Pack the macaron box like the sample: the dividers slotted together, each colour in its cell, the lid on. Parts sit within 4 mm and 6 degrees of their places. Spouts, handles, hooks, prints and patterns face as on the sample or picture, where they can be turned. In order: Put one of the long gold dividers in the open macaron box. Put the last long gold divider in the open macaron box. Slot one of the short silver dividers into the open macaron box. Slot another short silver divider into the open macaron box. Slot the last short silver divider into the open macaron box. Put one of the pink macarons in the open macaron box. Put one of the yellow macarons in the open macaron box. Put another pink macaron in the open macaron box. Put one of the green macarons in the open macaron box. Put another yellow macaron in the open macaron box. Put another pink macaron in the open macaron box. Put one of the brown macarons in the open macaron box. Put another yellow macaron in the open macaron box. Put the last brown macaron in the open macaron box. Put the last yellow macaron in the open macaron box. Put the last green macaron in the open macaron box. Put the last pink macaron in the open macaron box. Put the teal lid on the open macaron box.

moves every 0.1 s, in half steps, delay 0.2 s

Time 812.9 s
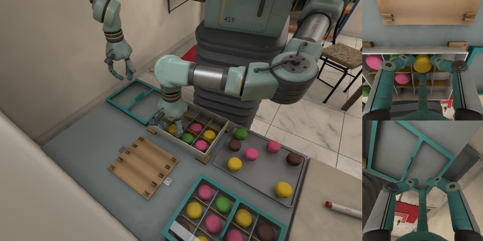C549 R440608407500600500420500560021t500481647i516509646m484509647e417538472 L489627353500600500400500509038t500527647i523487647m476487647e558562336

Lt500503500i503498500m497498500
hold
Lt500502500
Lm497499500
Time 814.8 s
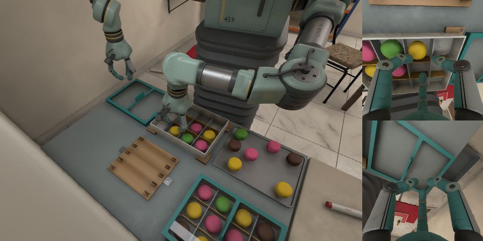C549 R440608407500600500420500560021t500481647i516509646m484509647e417538472 L492625360495599510400494508046t500531647i527484647m473485646e562565334

L503504501
L499498498
L497498499
L497498499i501501500
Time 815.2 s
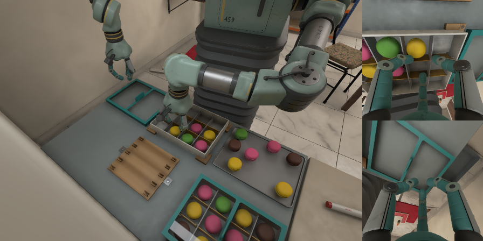C549 R440608407500600500420500560021t500481647i516509646m484509647e417538472 L492626361495599512400494508045t500531647i526484647m473485646e563566334

L497498499
hold
L500496500
L501492502
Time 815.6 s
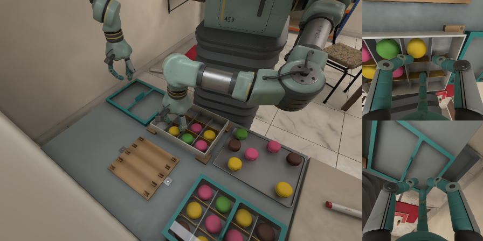C549 R440608407500600500420500560021t500481647i516509646m484509647e417538472 L491626360495599512400494508045t500531647i526485646m473485646e563566334

L503488501
L503488501
hold
hold
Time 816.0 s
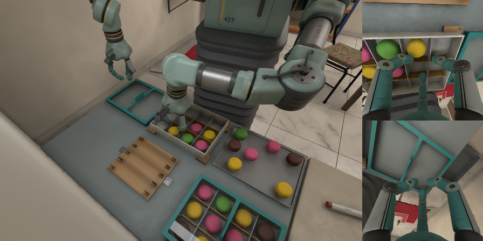C549 R440608407500600500420500560021t500481647i516509646m484509647e417538472 L491625360495599512401494508045t500531647i526485646m473485646e562566334

hold
L504484500
L510470498
L531458486
L560458473497500499500t500501500i501499500m499499500
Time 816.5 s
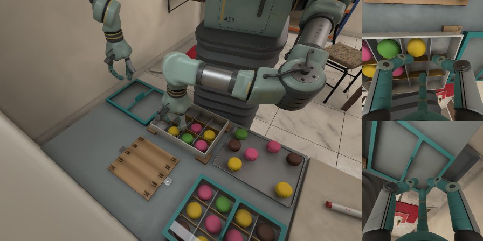C549 R440608407500600500420500560021t500481647i516509646m484509647e417538472 L491625360495599512400494508045t500531647i526485646m473485646e562565334

L592468455495500498500e578482458
L614482445492500496500t500501500i501499500
L626494438
L630498437494500496500
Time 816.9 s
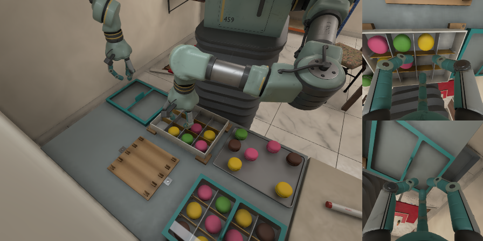C549 R440608407500600500420500560021t500481647i516509646m484509647e417538472 L501618355495599510400494508047t500531647i527484646m473484646e574561327

L630498437494502496500
L628498437492502496500
L628498437492502496500
L628498437492500496500e623484493
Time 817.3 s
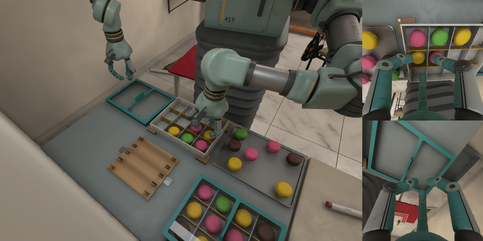C549 R440608407500600500420500560021t500481647i516509646m484509647e417538472 L523618344497600506400496508048t500532647i527484647m472484646e595558321

L623496439494500496500e620486500
L614500445494500496500
L587508459
L558518472497500497500
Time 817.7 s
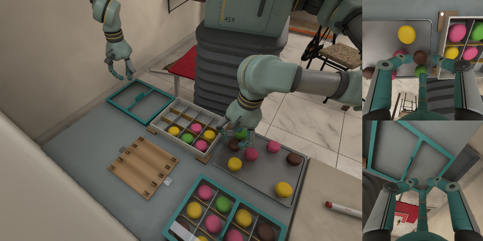C549 R440608407500600500420500560021t500481647i516509646m484509647e417538473 L542618335498600502400498509048t500532647i528484647m472484646e612556321

L529520487
L513514495
L504506500
hold
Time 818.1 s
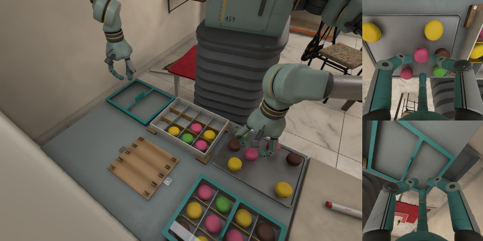C549 R440608407500600500420500560021t500481647i516509646m484509647e417538473 L554620329500600500400500509048t500532647i528484647m472484646e623555322

hold
L503498501
hold
hold
L503506501
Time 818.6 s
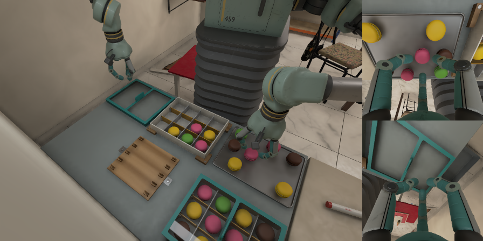C549 R440608407500600500420500560021t500481647i516509646m484509647e417538472 L554621329500600500400500509048t500532647i528484647m472484646e624556322

L503516501
L503528501
L503534501
L503534501
L503530503
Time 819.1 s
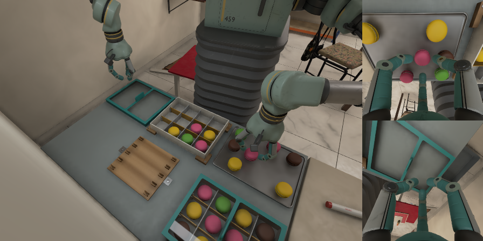C549 R440608407500600500420500560021t500481647i516509646m484509647e417538472 L554624329501600500400500509048t500532647i528484647m472484646e623557322

L503522503
L503512501
hold
hold
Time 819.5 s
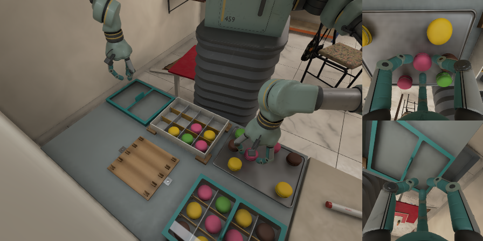C549 R440608407500600500420500560021t500481647i516509646m484509647e417538472 L554630329501600500400500509048t500532647i528484647m472484646e623560323

hold
Lt500495500i496502500m504502500
hold
Lt500495500i496502500
Lt500495500i496502500m504502500
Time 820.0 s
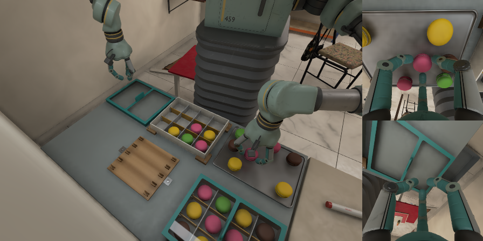C549 R440608407500600500420500560021t500481647i516509646m484509647e417538472 L554630329500600500400500509042t500528647i525485647m475485646e623561323

Lt500499500i500501500m504502500
Lt500498499i498502499m502501499
Lt500497498i495503498m504502498
Lm503502498
L503490501m503502499
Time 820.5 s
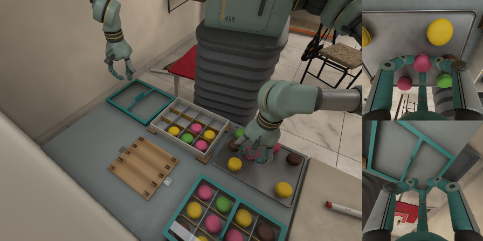C549 R440608407500600500420500560021t500481647i516509646m484509647e417538472 L554630329500600500400500509039t500527647i524486647m477486647e623561323

L503478501
L499454503
L492426507
L472418521
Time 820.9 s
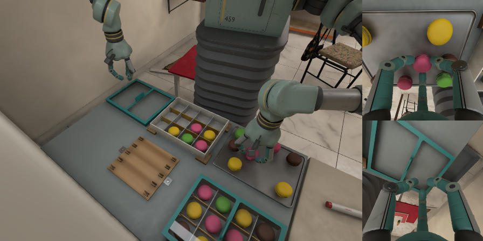C549 R440608407500600500420500560021t500481647i516509646m484509647e417538472 L554629329500600500400500509038t500526646i524486646m476486646e623560323

L441432543
L410460563
L391480575
L384492577
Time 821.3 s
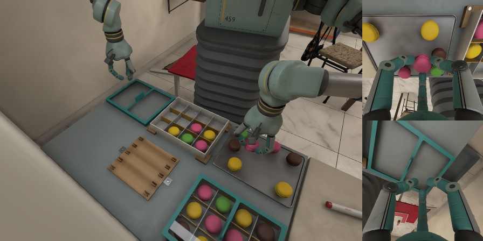C549 R440608407500600500420500560021t500481647i516509646m484509647e417538472 L548616333500600500400500509038t500526646i523486646m476486646e614553321

L382496578
L384498579e361516522
L384498579e363518532
L384498579
